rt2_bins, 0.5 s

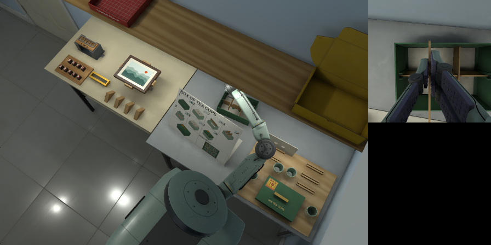R 816 283 132, 33 7 -94, 21 -98 0, 2. Base. Camera 39 -130 1763, 25 30 -92, 65 -76 -7

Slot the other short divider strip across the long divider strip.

0 128 128 87 128 128 128 255 128 128 128
